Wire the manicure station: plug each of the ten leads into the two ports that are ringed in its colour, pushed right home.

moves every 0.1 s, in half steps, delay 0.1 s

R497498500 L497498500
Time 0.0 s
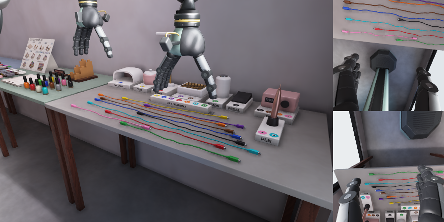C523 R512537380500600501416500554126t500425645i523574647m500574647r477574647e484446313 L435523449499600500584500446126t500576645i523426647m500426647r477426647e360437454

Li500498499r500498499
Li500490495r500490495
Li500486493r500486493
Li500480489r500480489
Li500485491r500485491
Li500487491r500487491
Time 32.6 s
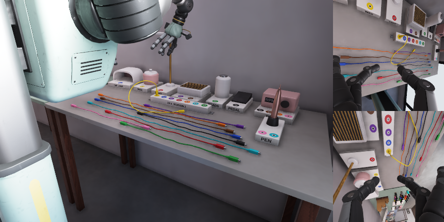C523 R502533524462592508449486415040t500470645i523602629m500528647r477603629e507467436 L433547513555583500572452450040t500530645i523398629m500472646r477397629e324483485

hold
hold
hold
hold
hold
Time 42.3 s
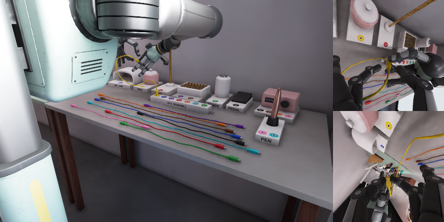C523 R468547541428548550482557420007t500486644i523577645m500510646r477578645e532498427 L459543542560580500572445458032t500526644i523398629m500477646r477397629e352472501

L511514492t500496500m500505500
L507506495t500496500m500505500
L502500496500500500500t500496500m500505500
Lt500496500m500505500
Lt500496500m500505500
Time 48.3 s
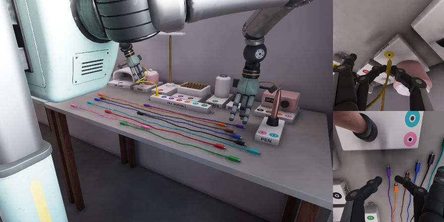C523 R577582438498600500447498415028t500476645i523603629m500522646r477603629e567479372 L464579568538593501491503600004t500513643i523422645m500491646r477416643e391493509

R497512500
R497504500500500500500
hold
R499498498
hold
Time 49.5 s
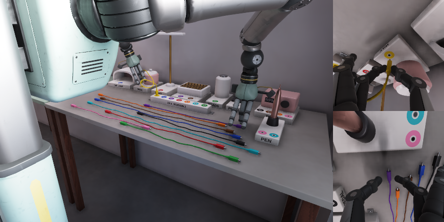C523 R577586438500600499446499416028t500476645i523603629m500522646r477603629e566479374 L463579568538593501491503600004t500513643i523422645m500491646r477416643e390493509

L498498497
hold
R496502498t500503500m500497500 L498504497494502499500
R496510498t500505500m500495500 L496516498489504498500
R496516498e502522503 L499518498488506496500
R497518495t500502499m500497499e502528503 L500512497
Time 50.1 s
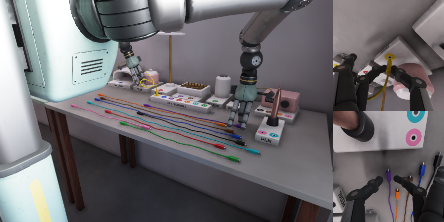C523 R576588438500600499446499416021t500480645i523603629m500518646r477603629e567481374 L463581568539592494494510599004t500513643i523422645m500491646r477416643e397495509

R497518495t500505499i500498502m500493498r500497503 L499508496
R496518498t500499500i500499500m500501500r500501500 L497510495
R497514500t500502499m500497499r500499501 L495512496
R499510498t500500501i500501499m500502501r500501499 L495516496
R500506500t500501500m500498500 L495520496
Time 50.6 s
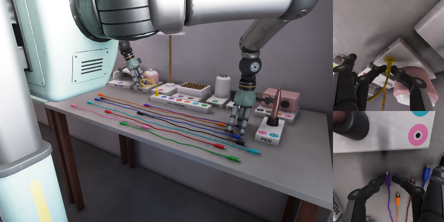C523 R576593438500600499446499416015t500482644i523599633m500515645r477601631e567485374 L463584568540592493494510599004t500512643i523422645m500491646r477416643e398496508

Rt500504499i500501499m500494498r500499501 L495524496
Rt500507498i500497502m500488496r500495504 L495526496
Rt500499501i500504497m500503501r500502498 L496522498
Ri500504496m500507503r500503497 Lt500464475m500553449
Rt500497502i500504497m500508503
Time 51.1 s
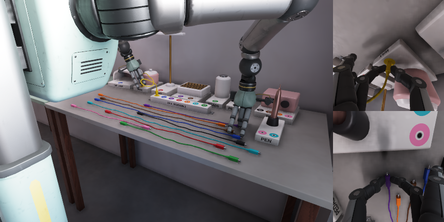C523 R576593438500600499446499416010t500484644i523597634m500512645r477600632e567485374 L463585568540591493494510599004t500511642i523422645m500490646r477416643e399497508

Rt500497502i500504496m500504501
Rt500496502m500502500
Rm500501500
Rt500502501i500504496m500496500 L495514496
Rt500504501m500495500 L495502496
Rt500504500m500495500 L498496497
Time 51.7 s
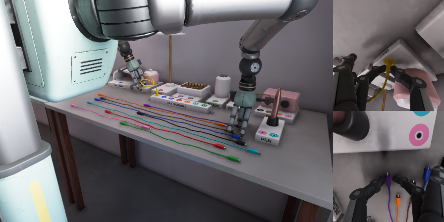C523 R576592438500600499446499416013t500485645i523598633m500516647r477603629e567485374 L463585568540591493494510599004t500512642i523422645m500490646r477416643e399497508

Rt500504500m500495500 L498496497
Rt500501500m500496499
Rt500504498i500503497m500492496r500497503
Rt500508496i500499501m500488494r500494505
Ri500496503m500488494
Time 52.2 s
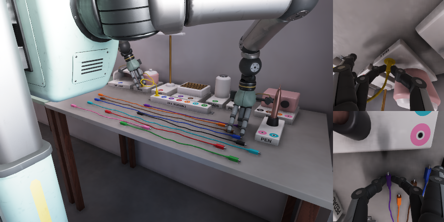C523 R577592439500600499446499416008t500487645i523597634m500512646r477602630e567485374 L463585568539592493494510599004t500512643i523422645m500490646r477416643e399497508

Rt500508497i500495504m500489496r500494505
R497502495i500495504r500494505
Ri500495504r500493505
Rr500493505 Lt500480490m500534480r500497499
Lt500500499m500501500r500499500
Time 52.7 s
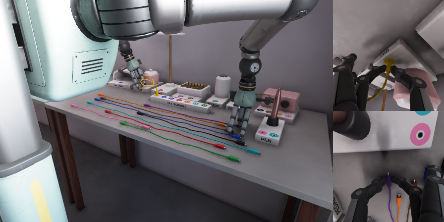C523 R576593438500600499446499416007t500487644i523591639m500512646r477592638e567485374 L463585568539592493494510599004t500512643i523422645m500490646r477416643e399497508

Rr500495503 Lt500501500m500501500
Lm500500499r500502501
Lt500500499m500501499r500501500
Rr500497502 Lt500501500i500498499m500500499r500499500
L498498497t500506500i500494497m500495499r500495497
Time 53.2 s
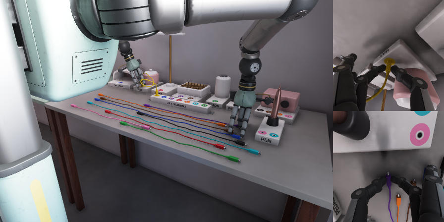C523 R576593438500600499446499416007t500487644i523589640m500512646r477586642e567485374 L463585568539592493494510599010t500514643i523422645m500487647r477417643e399497508

Lt500512501i500486492m500489499r500489493
Lt500515501i500486492m500485499r500489492
Rr500501499 Lt500513501i500487491m500488500r500491493
Lt500508501i500488491r500492494
Lt500503501i500491493m500498501r500493494
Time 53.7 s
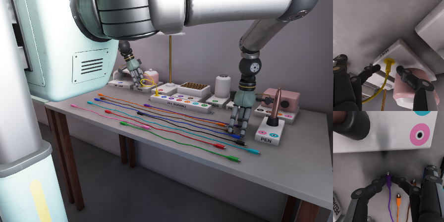C523 R576593438500600499446499416007t500487644i523589640m500512646r477584643e567485374 L463585568539592493494510599038t500529644i523406636m500473646r477404635e399497508

Rr500498501 Lt500500501i500494495r500494495
hold
L493490497i500499499
L482478498
Rr500498501 L472454498
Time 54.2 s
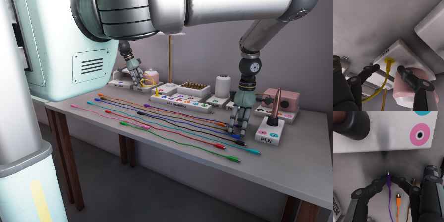C523 R576593438500600499446499416007t500487644i523589640m500512646r477583643e567485374 L462583568539592493494510599040t500530645i523398629m500472647r477397629e398496508

L469430497
L476408497
L488396496498500501500
L497398495
L501404494
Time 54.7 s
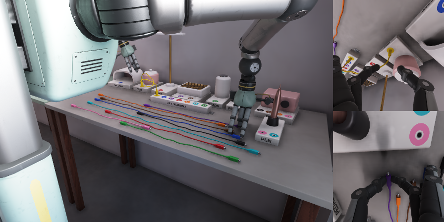C523 R576593438500600499446499416007t500487644i523589640m500512646r477582644e567485374 L457561568539592493494510599040t500530645i523398629m500472647r477397629e389485509

L499418496e519452492
L498418497e519446489
L498420497e521450488
L499420496e526448484
L499436496e522460487
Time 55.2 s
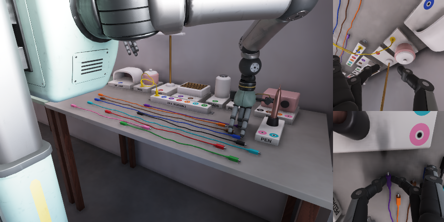C523 R576593438500600499446499416007t500487644i523589640m500512646r477582644e567485374 L457539568539592493494511599040t500530645i523398629m500472647r477397629e391471507

L499466496
hold
hold
hold
hold
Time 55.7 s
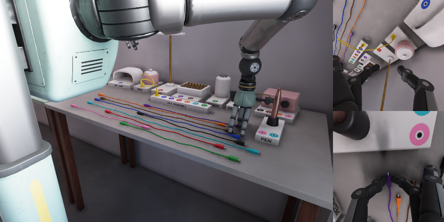C523 R576593438500600498446499416007t500488644i523589640m500512646r477582644e567485374 L457533568539592493494511599040t500530645i523398629m500472647r477397629e393465505

L499500496
L499502496
hold
hold
hold
R498484497 L510498483508514497500
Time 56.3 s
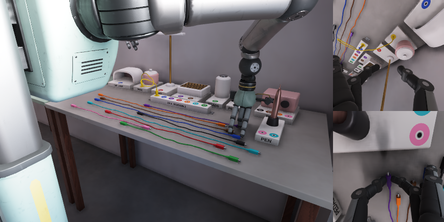C523 R576593438500600499446499416007t500488644i523589640m500512646r477582644e567485374 L457533568539592493494511599040t500530645i523398629m500472647r477397629e393465505

R497466500501498502500 L521498468517532496500
R491444511507494507500 L534498451526550492500
R481430525513488515500 L548498437532564490500
R469426546519482523500 L563498422534568489500
R457426567526476530500 L576500410536568489500
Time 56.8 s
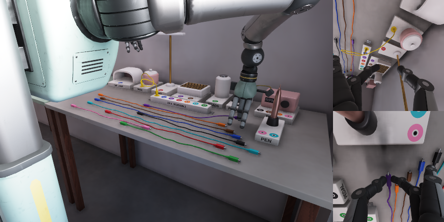C523 R573580442492600505452500412007t500487644i523588641m500512646r477581644e567480370 L467533557542591495534490593040t500530645i523398629m500472647r477397629e383464505

R449430580530474533500 L582502404539570490500
R447438581532474531500 L582500404539568490500e514486495
R444442583535474532500 L580498405538568491500e525484494
R443440586539476531500 L582500401539568490500e535484495
R445442585540478528500 L582500404539568490500
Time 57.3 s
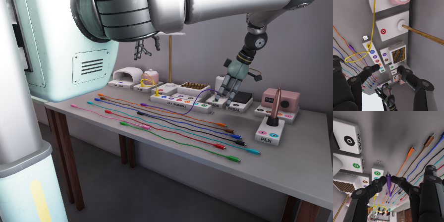C523 R560564462463590525471514405007t500487644i523588641m500512646r477581644e567480373 L487534534547588497577461551040t500530645i523398629m500472647r477397629e384461504

R442444585541478527500 L580500402540568491500
R439446584540480526500 L580502405540564491500
R436452584542482525500 L579506408540562491500
R442466570537486521500 L568508423537554494500
R447480554531490517500 L556510441531544495500
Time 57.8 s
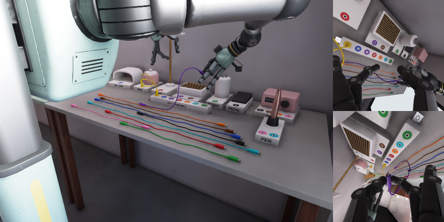C523 R544549486436564543483543411007t500487644i523588641m500512646r477581644e565486380 L510535508553585499583448480040t500530645i523398629m500472647r477397629e398456501

R455490537524494513500 L543512460521532495500e546496485
R464498525516498509500 L530514474514520495500
R476500514 L517508486508510497500
R484500509503500500500 L507504493
L500502497
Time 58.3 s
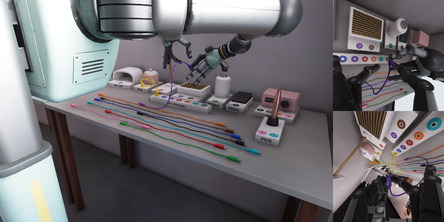C523 R534546496428548550482557420007t500487644i523588641m500512646r477581644e565494383 L522538498555583500572453449040t500530645i523398629m500472647r477397629e409455498

hold
hold
R496498498
hold
hold
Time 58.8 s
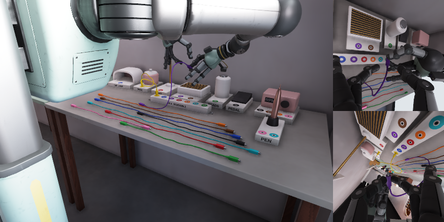C523 R533546497428548550482557420007t500487644i523588641m500512646r477581644e565495383 L522538498555583500572452449040t500530645i523398629m500472647r477397629e409455498

hold
hold
L496496501
L495496503
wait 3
L502508499t500496500m500504500
L506518498502500499500t500494500m500506500
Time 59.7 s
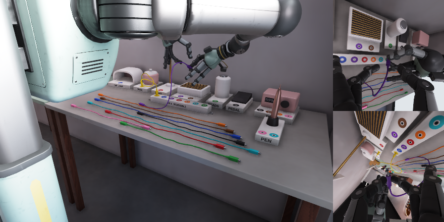C523 R533546497428548550482557420007t500487644i523588641m500512646r477581644e565495383 L522538498555583500572452449040t500530645i523398629m500472647r477397629e409455498

L508522497502502496500
L508522497502502496500t500494500m500506500
L508522497t500494500m500506500
L508520494t500494500m500506500
L507514495t500494500m500506500
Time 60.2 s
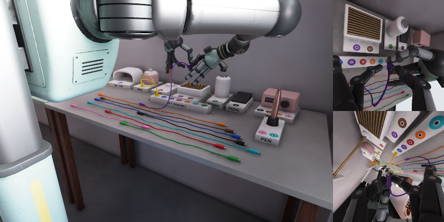C523 R533546497428548550482557420007t500487644i523588641m500512646r477581644e565495383 L525545498557582501571452448023t500521645i523398629m500481647r477397629e413460499

L503506498t500494500m500506500
L499502498t500494500m500506500
Lt500494500m500506500
Lt500499500m500506500
Lt500492497m500512495r500501501
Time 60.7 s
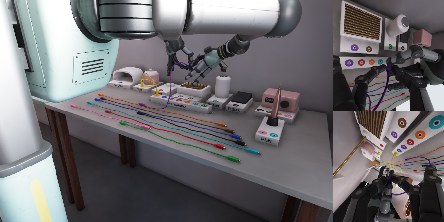C523 R533547497428548550482557420007t500488644i523588641m500512646r477581644e565495383 L526546498557582501570452448009t500515646i523398629m500488648r477397629e413460499

L497498500t500476487i500505504m500535478r500504503
Lt500463475i500506505m500549457r500506505
Lt500460470i500506505m500551449r500506505
Li500506505m500552449r500506505
Lt500462472i500506505r500506505
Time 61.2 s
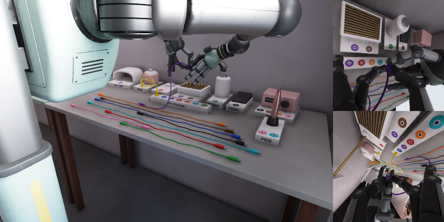C523 R533546497428548550482557420007t500487644i523588641m500512646r477581644e565495383 L526547498557582501571452448005t500512644i523403633m500490646r477402633e414460499

Lt500462473i500507505r500507505
Rt500506498m500492497r500499500 Li500507504r500507505
Rt500502499i500501500m500497499 Li500505503r500504503
Rt500499500m500501500r500501500 Li500506503r500503502
Rr500501500 Li500507504r500501500
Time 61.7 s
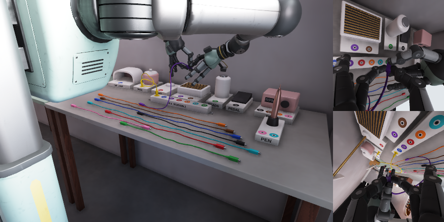C523 R533546497428548550482557420008t500487645i523588641m500512647r477580644e565495383 L526547498557582501571452448004t500512644i523412640m500490646r477411640e414460499

Rt500499500m500501500
Rt500499500i500498501m500501500 Li500505503r500501500
Rt500497500m500503500 Lm500553448r500505502
Rt500492500i500504497m500506500r500507496 Lr500506503
Rt500489500i500511493m500509500r500511493 Lr500506503
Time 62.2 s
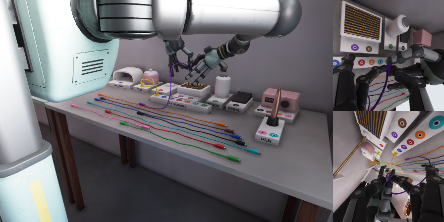C523 R533546497428548550482557420013t500484645i523586641m500515647r477581644e565495383 L526546498557582501571452448004t500512644i523420645m500490646r477416642e413460499

Rt500488500i500513491m500511500r500512492 Li500500499r500506503
Rt500491500i500511492m500509500r500511492
Rt500494500r500511491
Ri500504497r500509493 Li500502501
hold
